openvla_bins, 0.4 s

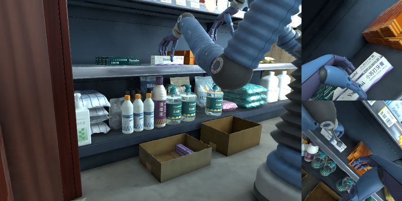R 376 -329 1009, -1 98 22, -51 -19 84, 116, tips 15 -27 139, 23 111 142, 6 111 142, -11 112 137. L 103 -256 1128, -18 85 50, 47 52 -72, 67, tips 15 0 143, 23 -83 142, 6 -83 143, -11 -83 138. Camera 530, 1 -97 -22

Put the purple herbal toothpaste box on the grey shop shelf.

128 128 128 128 128 128 255 128 128 128 128 128 128 128 128 128 128 128 128 145 115 92 128 128 128 147 128 127 128 128 131 128 128 131 128 128 131 128
